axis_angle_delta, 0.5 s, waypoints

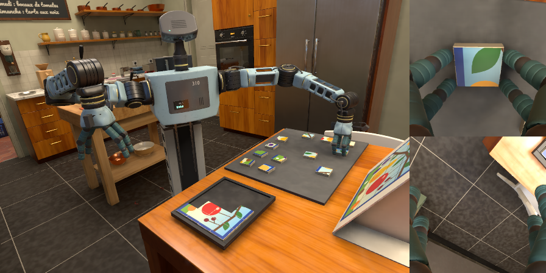R 452 -361 261, 0 0 -100, 43 91 0, 112, tips 19 -66 131, 19 66 131, -19 66 131, -19 -66 131. L 439 579 32, 0 0 -100, 50 -87 0, 50, tips 19 33 131, 19 -33 131, -19 -33 131, -19 33 131. Base. Camera 1146 -302 526, -88 31 -36, 36 93 -9

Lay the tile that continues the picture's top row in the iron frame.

right position: 0.0 0.0 0.0; rotation: 0.89 0.45 0.02 0.1; index: 0.0 0.0 0.0; middle: 0.0 0.0 0.0; ring: 0.0 0.0 0.0
left position: 0.0 0.0 0.4; rotation: 0.15 -0.97 0.18 0.1; gripper: 3.0; thumb: 0.0 -0.9 -0.1; index: 0.0 1.5 -0.3; middle: 0.0 1.5 -0.3; ring: 0.0 -1.5 -0.3
base: 0.0 0.0 0.0
